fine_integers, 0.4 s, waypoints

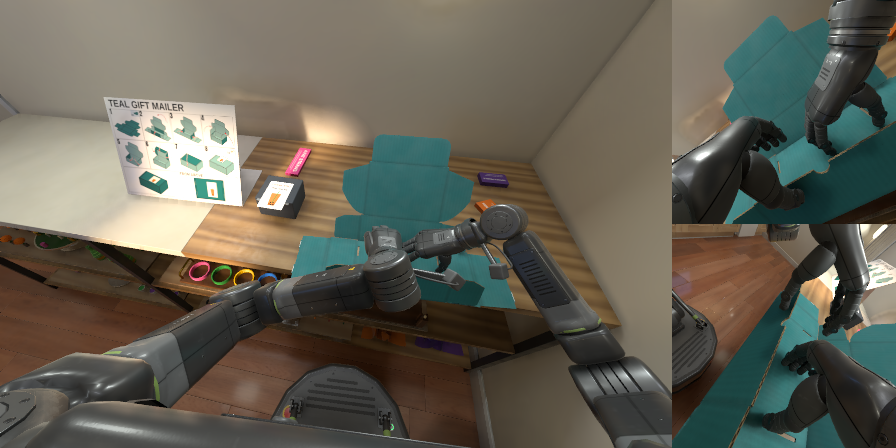R 414 -182 817, 1 1 -100, 8 100 1, 73, tips 15 2 125, 21 91 126, 4 91 125, -12 91 121, -27 92 108. L 396 -77 877, 21 -1 -98, -98 3 -21, 72, tips 14 -3 124, 21 -90 126, 4 -91 126, -13 -92 122, -28 -93 108. Base. Head 6 48. Camera 90 7 1366, 63 7 -77, 10 -99 -1
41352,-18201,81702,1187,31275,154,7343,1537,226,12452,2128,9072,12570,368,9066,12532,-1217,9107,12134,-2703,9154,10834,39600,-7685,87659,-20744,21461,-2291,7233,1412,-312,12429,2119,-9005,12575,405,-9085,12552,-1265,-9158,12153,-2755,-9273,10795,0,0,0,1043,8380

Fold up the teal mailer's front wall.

41168,-18298,80475,1135,31385,167,5840,1510,1129,12465,2128,8771,12570,400,8867,12529,-1214,9125,12134,-2733,9324,10824,40648,-7716,87040,-21195,21929,-1422,5499,1471,-1091,12438,2117,-9023,12574,401,-9140,12550,-1269,-9141,12154,-2762,-9297,10802,-6,-18,2,1036,8378
